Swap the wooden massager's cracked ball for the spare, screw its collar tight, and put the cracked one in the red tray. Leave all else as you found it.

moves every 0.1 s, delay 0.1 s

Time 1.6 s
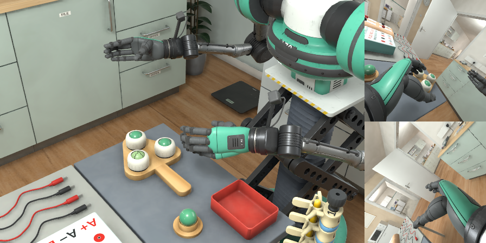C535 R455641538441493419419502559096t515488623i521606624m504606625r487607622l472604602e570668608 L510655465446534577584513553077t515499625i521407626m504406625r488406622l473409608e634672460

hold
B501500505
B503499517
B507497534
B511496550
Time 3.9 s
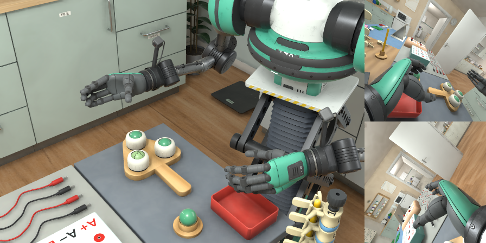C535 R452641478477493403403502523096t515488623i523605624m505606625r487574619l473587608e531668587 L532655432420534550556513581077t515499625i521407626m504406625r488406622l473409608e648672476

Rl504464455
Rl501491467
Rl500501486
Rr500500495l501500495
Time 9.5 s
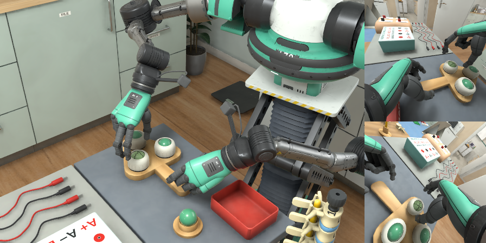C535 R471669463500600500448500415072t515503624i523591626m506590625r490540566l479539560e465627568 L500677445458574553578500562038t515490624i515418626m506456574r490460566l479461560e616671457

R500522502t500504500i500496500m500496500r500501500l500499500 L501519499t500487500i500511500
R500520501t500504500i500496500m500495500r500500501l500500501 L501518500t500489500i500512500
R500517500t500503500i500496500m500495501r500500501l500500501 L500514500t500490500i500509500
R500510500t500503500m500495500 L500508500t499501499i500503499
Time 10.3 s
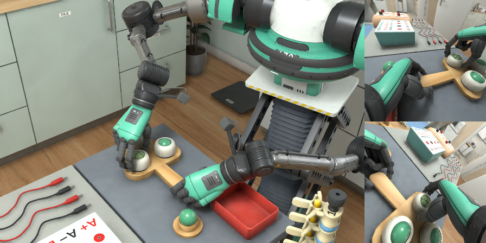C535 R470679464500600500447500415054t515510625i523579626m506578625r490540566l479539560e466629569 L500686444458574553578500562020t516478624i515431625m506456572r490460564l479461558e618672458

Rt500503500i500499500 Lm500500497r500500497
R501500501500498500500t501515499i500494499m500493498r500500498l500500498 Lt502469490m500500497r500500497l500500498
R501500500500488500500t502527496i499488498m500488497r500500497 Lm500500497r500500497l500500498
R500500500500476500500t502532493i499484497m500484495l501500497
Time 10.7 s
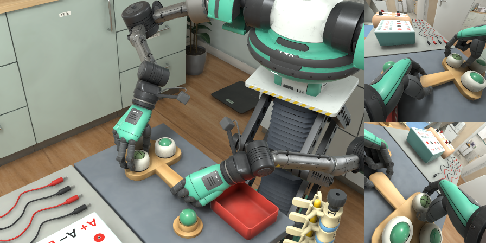C535 R471679464500600500450500414050t515513625i524578625m506577625r490540565l479539559e466628570 L500686444458574553578500562019t515478624i514431625m507456568r490460561l479460555e618672458

R501500500500465500500t501530493r500500497e498485509 Lm500500497r500499497l500499498
R502500500500457500500t497531492i499481496m500483495r500500497l501501497 L500501500
R502500500500453500500t495531493i499480496r500500497e496489497 Lm500500497l500499498
R502500500500452499500t495531493r500500497l500500498
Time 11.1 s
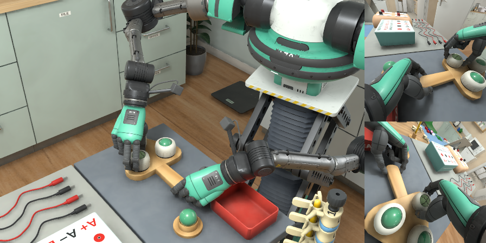C535 R471679464500600500497500400048t519514624i523578625m505575625r490540561l479540555e465623571 L500686444458574553578500562020t515479624i515431625m507456565r490459558l478459552e618672459

R500500501500451499500i499481496r500500497l500500498 Lm500499498r500499499l500499499
R500500501500449500500
R500500501500447500500
R500500501501446500500r499501498l500501498 Lr499499499
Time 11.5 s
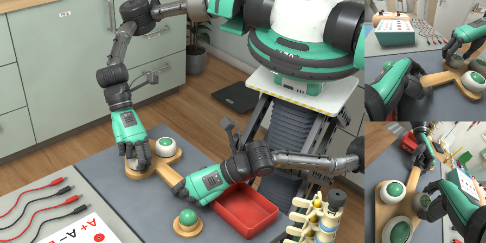C535 R471679464499600499562500421047t514514624i525577625m505576625r491540558l479540553e464627561 L500686445458574553578500562020t515478624i515431625m507455563r490458557l478458551e618672459

R499500501501445500500
R499500501501445500500e502504449
R499500502501445500500t502531493r500502499l500501499
R499500502501446501500e506494451
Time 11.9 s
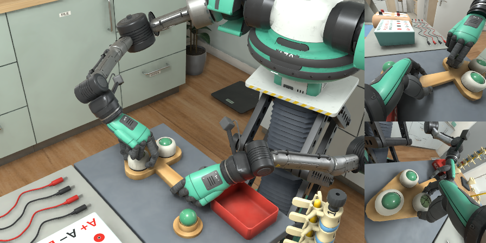C535 R471679464500600499599500485047t514514624i525577625m505576625r490541557l478541551e465630542 L500686445458574553578500562020t516478624i515431625m507455563r490458556l478458551e618672459

R499500501501446501500e506487455
R499500501501446501500e504475459
R498500501501450501500t502518497i498490498m500490497e502471466
R498500501501459501500t500502500i500499500m500499500e502473475
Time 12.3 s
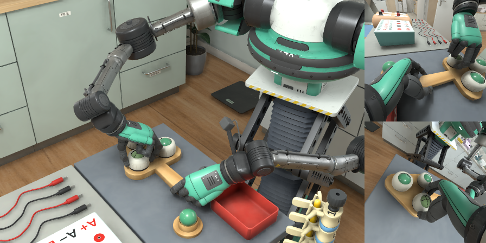C535 R471679464501600499582500557048t513514624i525577625m505576625r490543556l478542551e467622526 L500686445458574553578500562020t516478624i515431625m507455563r489458556l478458551e618672459

R498500501501472501500t500499500i500501500m500501500e502480484
Rt500499500i501501500m500501500
Rt500499500i500502500m500501500
Rt500498500i500502500m500502500
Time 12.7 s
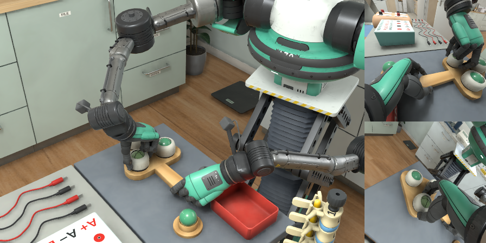C535 R471679464500600500559500581052t513511624i525579625m505579626r490543556l478542551e467617522 L500686445458574553578500562020t516478624i515431625m507455563r489458556l478458551e618672459

R500500500500506500500t501494500i500507500m501508500r500499502l500500502e498497502
R500500500500517500500t502493500i500508500m501510500r500498506l500499503
R500499500500530500500t502496500i499506500m501507500r500499505l501498506
R500499500500543500500r500499503l500499504
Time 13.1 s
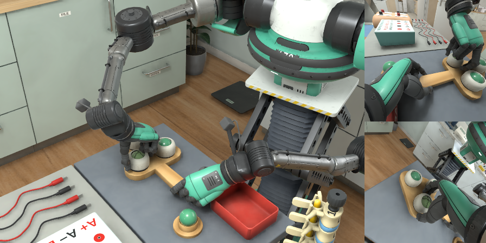C535 R471679464500600500571500571066t514505624i525587625m506586626r490541560l478541553e466617525 L500686444458574553578500562020t516478624i515431625m507455563r489458556l478458551e618672459

R500500500500552500500r500500502e489503535
R500500500500555500500r500500502l500500502
R500500500499555500500r500500502
R500499499499555500500r500500502
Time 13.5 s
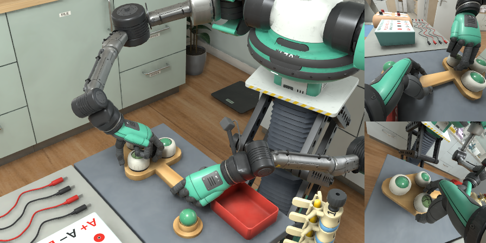C535 R471679464499600501600501507068t515505624i524588625m506588626r490541563l478540557e462618540 L500686444458574553578500562020t516478624i515431625m507455563r489458556l478458551e618672458

R500499500499555500500r500500502l500500501
R500500500499555500500r500500502
R500500500499554500500
R500499499499551500500l501499501e503488538
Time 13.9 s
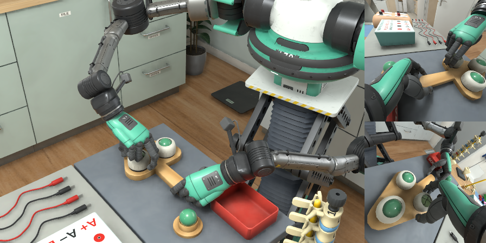C535 R471679464499600501576501435068t515505624i524588625m506588626r490541565l478540558e461616560 L500686444458574553578500562020t516478624i515431625m507455563r489458556l478458551e618672458

R500499499499548500500
R500499499498545500500
R501500500499543500500
R501500500499541500500
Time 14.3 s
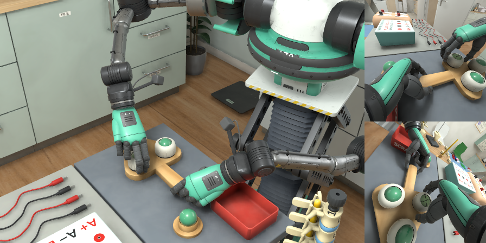C535 R470679464500600500520500402068t515505624i524588625m506588626r490541566l479539559e462613569 L500686444458574553578500562020t516478624i515431625m507455563r489458556l478458551e618672459

R500500500500541500500e500498501
R499500500500541500500
R499498499499545500500
R499499499499551500500
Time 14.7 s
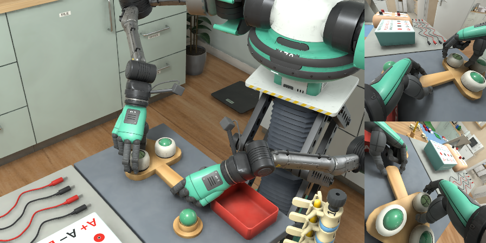C535 R471679464500600501463501407068t515505624i524588625m506588626r490541566l479539559e462614568 L500686444458574553578500562020t516478624i515431625m507455563r489458556l478458551e618672459

R499499499500555500500e496513462
R500500499500556501500
R500500500501556501500
R500500500501556500500t500501500i500499500m500499500e504516448
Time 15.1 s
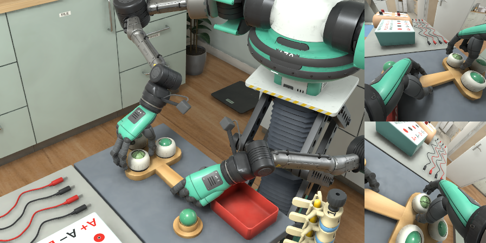C535 R470679464500600499409500458068t515505624i524588625m506588626r490541566l479539559e461620552 L500686444458574553578500562020t516478624i515431625m507455563r489458556l478458551e618672459

R500500501501555499500t500507500i500493500m500493500
R501500501501555500500i500494500e509505452
R501501501502549500500t500510500i500496500m500496499r500500499l500500499e507494458
R500499500502539500500t502520498i499492499m500493498r500500497l500500498e505484467
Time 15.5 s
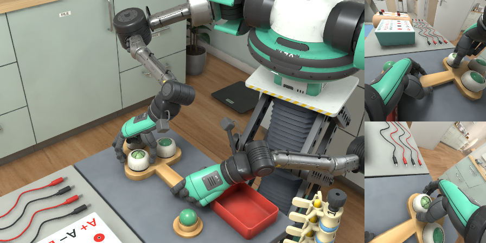C535 R470679464500600499405500532058t514510624i524582625m506582626r490541566l479539559e464622533 L500686444458574552578500562020t516478624i515431625m507455563r489458556l478458551e618672459

R500500500501524500500t503530495i499487499m500488497l501500497e503487480
R498499501501511500500r500500497
R498499501t503525495i499488498m500490498r500500497l501501497
Rt503521497i499489499m500491499r500500497
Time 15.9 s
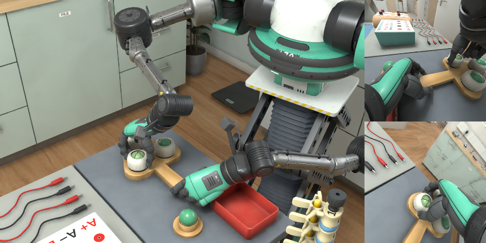C535 R471679464499600499418500558049t513514624i524578625m506578624r490541562l479539556e465619528 L500686444458574553578500562020t516478624i515431625m507455563r489458556l478458551e618672459

Rt503517497i499492499m500494499r500500497l500500498
R499499500500492499500t503514498i499494499m500496499r500500497l500500498e497490503
R499499500500480499500t503511499i500496500m500498500l500500498e494483509
R499499500501465500500t502509499i500497500r500501498l500501498
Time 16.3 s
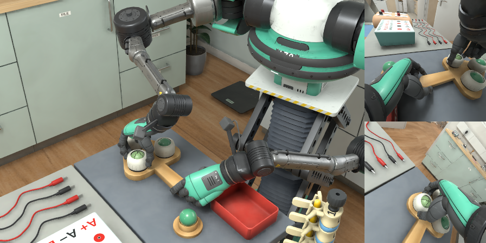C535 R470679464500600499415500552050t514513624i523578625m506578625r491540559l479540553e464615530 L500686444458574553578500562020t516478624i515431625m507455563r489458556l478458551e618672459

R499499500501453500500t500509499m500499500
R499499500501446500500t499508499r499501499l500501499
R499499501501444500500r499502499l500501500
R499499501500444500500t499509499 L500501500500500499500
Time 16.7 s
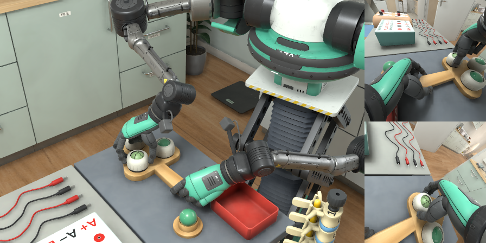C535 R470679464500600500401500490050t515513624i524579626m506578625r490542557l479541551e460611545 L500686444458574552578500562020t516478624i515431625m507455563r489458556l478458551e618672459

R500499500500444500500t499510499i499496499m500498499
R500500500501444500500t499511499i499495499m500497499 Lt500469490r500499500
R500500500501444500500t499511499i499494499m500496499l500500499e504491541
R500499501500448499500t499512499i500493500m500495500
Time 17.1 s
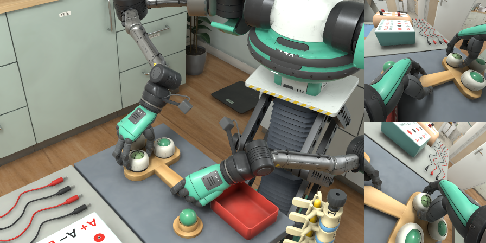C535 R471679464500600501436500423050t515514624i524580625m506579625r490543557l478542552e461609563 L500686444458574552578500563020t516478624i515431625m507455563r490457556l478458551e618672459

R500499501500453499500r500500499
R500500500500457499500
R499500500500459499500t499509499
R499500500500461499500t499508499i499494499m500495499
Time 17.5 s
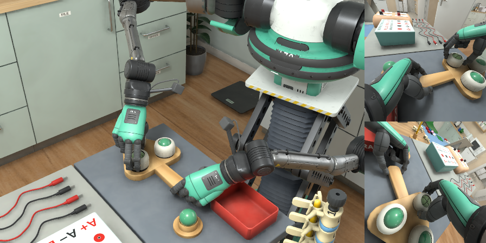C535 R471679464500600501496501400050t514515625i524579626m506579625r490543556l478541551e462607568 L500686444458574552578500563020t516478624i515431625m507455563r490457556l478458551e618672459

R499500500500461500500t499507499i499495499m501496499
R500500500500458500500r500500501l501500501e497500483
R500500500500455499500
R500500500500451499500t500509499i499494500e496503466
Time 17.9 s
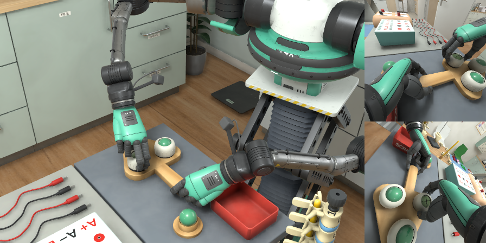C535 R471678464499600500550501413050t514514624i524580625m507579625r490543556l478541551e461607562 L500686444458574552578500563020t516478624i515431625m507455563r490457556l478458551e618671459

R500500500500448499500t500510499i499493500
R500500500500445500500m500495499r500500499
R500500500501444500500e503504450
R500500500501444500500
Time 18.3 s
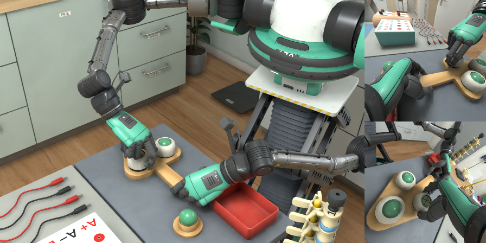C535 R471678464500600499595500470050t514514624i524579626m507579625r490543557l479541551e460610544 L500686444458574553578500562020t515478624i515431625m507455563r490457556l478458551e618672459

R500500501501445500500
R500500501500445501500e511499455
R500500501500445501500t500509499i500495499m500496499l500501499
R500499500501452501500t500504500i500498500m500498500l500500499
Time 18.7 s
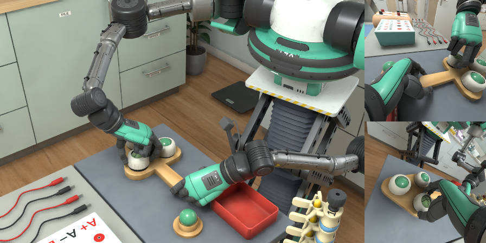C535 R471678464500600499589500545050t513514624i524579626m507579625r490543556l479541551e464610526 L500686444458574553578500562020t515478624i515431625m507455563r490457556l478458551e618672459

R500500500501462500500t501500500i500501500m500501500l500500501
R499500500500476500500t501499500i500501500l500500501e505495488
Rt500499500i500502500m500502500
R500499500500507501500t499498500i500503500m500502500
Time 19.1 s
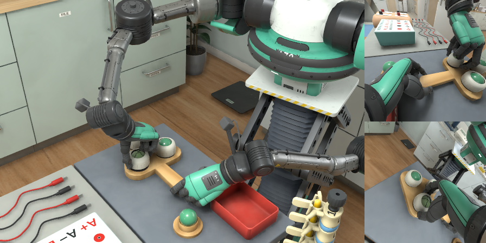C535 R471678464501600500559500581053t514512624i524580626m506580625r490543556l478542551e467609520 L500686444458574553578500562020t515478624i515431625m507455563r490457556l478458551e618672459

R501500500500521500500t499496500i500504500m500504500
R500500500500535500500t501493500i500507500m500507500r500499504l500500501
R500500500500547500500t501495500l501497503e489502528
R500499500500553500500r500498507l500499503
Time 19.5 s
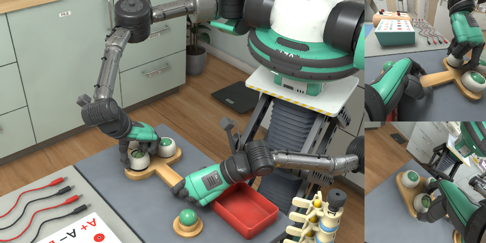C535 R471678464500600500583500556064t514507625i524587626m506586625r490542558l478542552e464610527 L500686444458574553578500562020t515478624i515431625m507455563r490457556l478458551e618672458

R500500500500555500500t501499500l501498505
R499500500499555500500r500499505e490498549
R499500500499556500500r500500502l501499504
R500499500499556499500r500500501l500500502 L501501500
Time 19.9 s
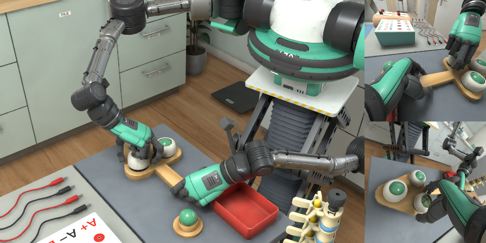C535 R471678464499600501598501483068t515505625i524588626m506588625r490540565l479539558e460609545 L500686444458574553578500562020t515478624i515431625m507455563r490457556l478458551e618672458

R500499499499556499500r500500501e500493549
R500499499499553500500
R500499500499549501500
R500500500499545501500
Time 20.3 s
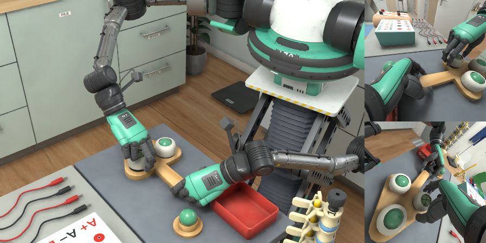C535 R471678464500600501559501419068t515505625i524588626m506588625r490540566l479539559e461607562 L500686444458574552578500562020t515478624i515431625m507455563r490457556l478458551e618672459

R500499499499542500500 L500501500
R501499499499540500500
R501500500499539500500
R500499500499539500500
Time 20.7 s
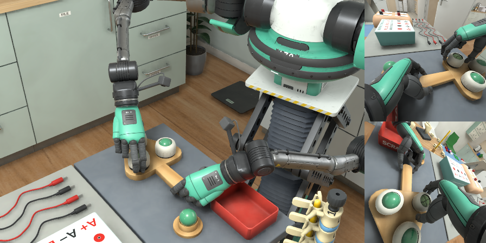C535 R471678464500600501505501400068t515505625i524588626m506588625r490540566l479539559e462606568 L500686444458574553578500563020t515478624i515431625m507455563r490457556l478458551e618672458

R499499499499541500500
R499499499499546500500
R499500499500551500500e495503472
R499500499500554500500
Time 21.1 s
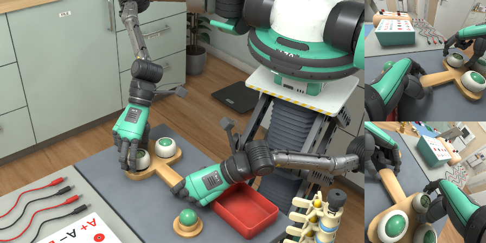C535 R471678464501600500447500415068t515505625i524588626m506588625r490540566l479539559e461607563 L500686444458574552578500563020t515478624i515431625m507455563r490457556l478458551e618672459

R499499499500556501500
R499500500500556501500e500507447
R500500500501556500500m500499501
R500500500501556500500t500506500i500495500m500493501
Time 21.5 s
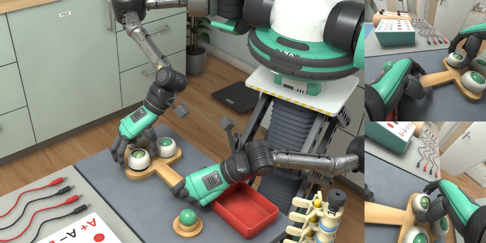C535 R470678464500600499403500476068t515505625i524588626m506588625r490540566l479539559e460610544 L500686444458574552578500563020t515478624i515431625m507455563r490457556l478458551e618672459

R501501501501555499500t500511500i500489500m500490500e509511455
R501501501501548499500t500506500i500498500m500498499r500500499
R501500501502539500500t501514499i499497500m500497499r500500497l500501498e508496470
R500500501502525500500t503525496i499493499m500492498l501500497
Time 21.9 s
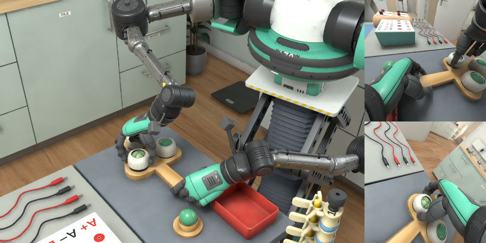C535 R470678464500600499411501545056t513511625i524582626m506581625r490540566l478539559e464613529 L500686444458574552578500563020t515478624i515431625m507455563r490457556l478458551e618672458

Rt504529495i499489499m500489498r500500497l501501497e503492489
Rt504528494i499488498m500489498r500500497l501501498
Rt503522496i499490498r500500497l501501498
Rt503513498i500495499m500494499r500500497l500500498
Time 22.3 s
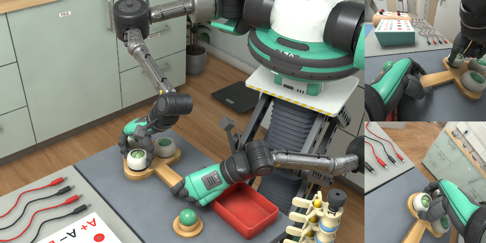C535 R471678464499600500418500558049t513515624i523578625m506578625r490540562l479540555e464611527 L500686444458574552578500563020t515478624i515431625m507455563r490457556l478458551e618672459

R499499500501492499500t503511499i500497500m500496500r500500497l500500498
R499499500500480499500t502510499i500498500m500497500l500500498
R499499500500465500500t501510499r500501497l500501498
R498500500500454500500t500509499r500501498e491488531
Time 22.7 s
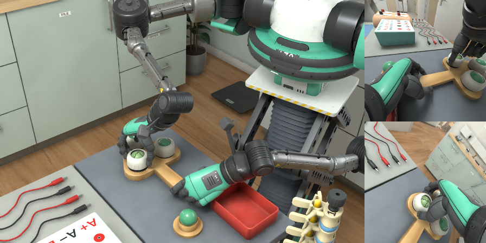C535 R471678464500600499409500542050t515513624i524579625m506578625r490540558l479540553e463610531 L500686444458574553578500563020t516478624i515431625m507455563r490457556l478458551e618672459

R499499500501447500500r500501499l500501499
R499499500501444500500i500498500m500498500r499502500
R499500500501444500500e495492552
R500499500500444500500t499511499i500497500m500497499r500501499
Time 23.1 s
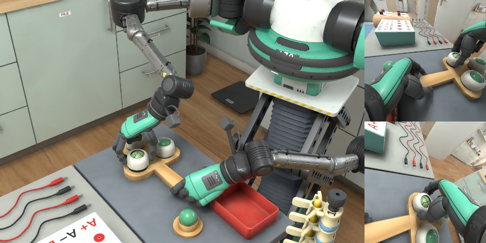C535 R470678464500600500404500471050t515513624i524579625m506578625r490542557l478542552e460606548 L500686444458574552578500563020t516478624i515431625m507455563r490457556l478458551e618672459

R500499500500444500500r500501499
R500500501500444500500m500496499
R500500501500448500500e505494530
R500500501500454500500
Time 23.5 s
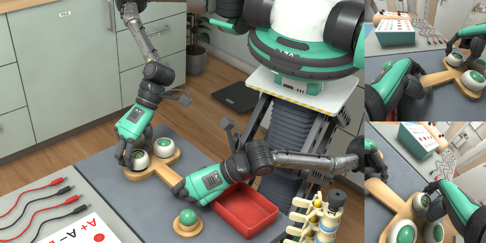C535 R471678464500600500452500412050t515515624i524580626m506579625r490543556l478542551e461604565 L500686444458574552578500563020t515478624i515431625m507455563r490457556l478458551e618672459

R500500500500458499500
R499500500500461499500
R499500500500462499500
R499500500500463500500
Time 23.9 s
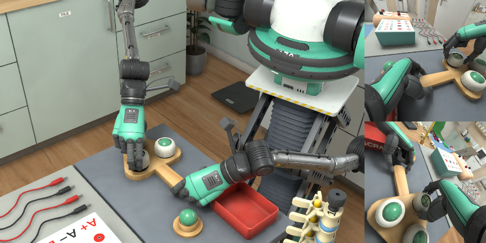C535 R471678464500600500507500400050t514515624i524580626m506579625r490543556l478542551e461603567 L500686444458574552578500563020t515478624i515431625m507455563r490457556l478458551e618672459

R500500500501460500500t498509499i500495499
R500500500501456499500
R500500500500452499500
R500500500500448499500
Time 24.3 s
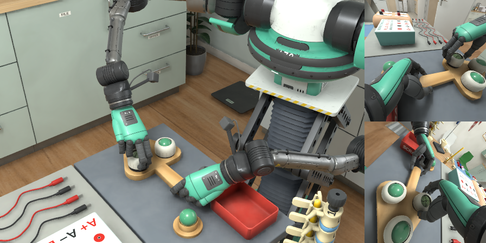C535 R471678464499600500561501421050t513515624i524580625m507579625r490543556l478542551e460605559 L500686444458574552578500563020t515478624i515431625m507455563r490457556l478458551e618672459

R500500500500445499500
R501500500501444500500e502505449
R501500500500445500500
R500500500501445500500e509500450
